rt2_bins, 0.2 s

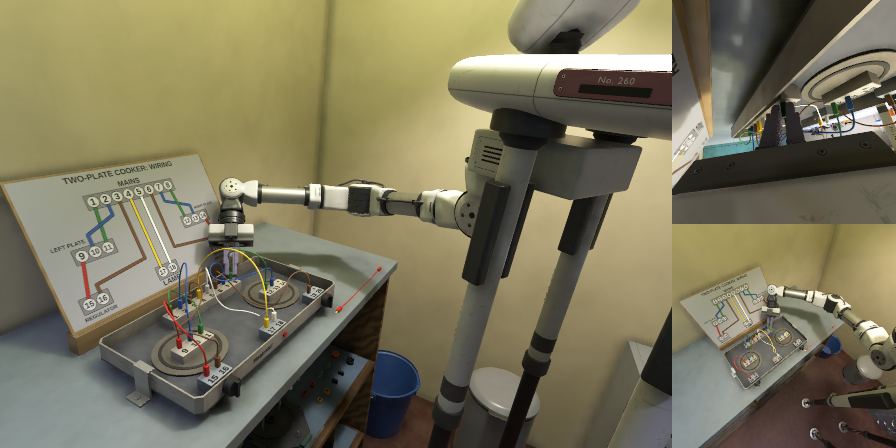R 614 434 68, -66 24 -71, -35 -94 0, 7. Base. Camera -227 710 539, 77 -53 -35, -54 -84 9

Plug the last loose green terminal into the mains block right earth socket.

0 128 128 128 128 128 128 203 128 128 128
